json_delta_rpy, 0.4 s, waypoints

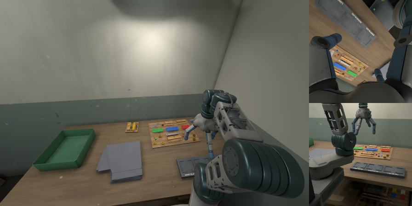R 399 -153 294, 0 1 -100, 6 100 1, 134, tips 0 -76 157, 124 0 138, 0 77 158, -124 0 138. Base. Camera 29 153 772, 85 -10 -52, -12 -99 0

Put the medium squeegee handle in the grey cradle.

{"arm": {"position": {"x": 79.5, "y": -19.1, "z": -60.9}, "rotation": {"roll": -0.5, "pitch": 0.0, "yaw": -7.3}, "grip": 0.63, "thumb": {"thumb_x": 0.0, "thumb_y": 17.9, "thumb_z": 0.2}, "index": {"index_x": -0.7, "index_y": 0.0, "index_z": 1.1}, "middle": {"middle_x": 0.0, "middle_y": -17.5, "middle_z": 0.2}, "ring": {"ring_x": 0.7, "ring_y": 0.0, "ring_z": 1.1}}}
